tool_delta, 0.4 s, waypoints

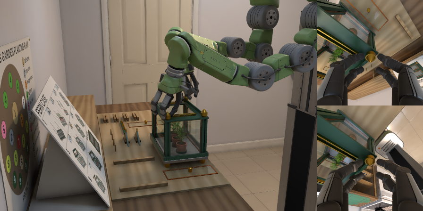R 128 325 1301, 23 96 -18, 60 0 80, 31, tips 18 -24 147, 18 23 146, -18 23 147, -18 -23 146. L 17 331 1075, -24 96 18, -60 0 -80, 30, tips 19 24 146, 18 -22 146, -18 -23 146, -18 23 146. Base. Camera 550, 0 27 96, 100 1 0

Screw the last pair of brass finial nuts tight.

R502501506500500500500t500500500i500501500m500500500r500500500 L500499500500500500505t500500500i500495501m500500500r500500500
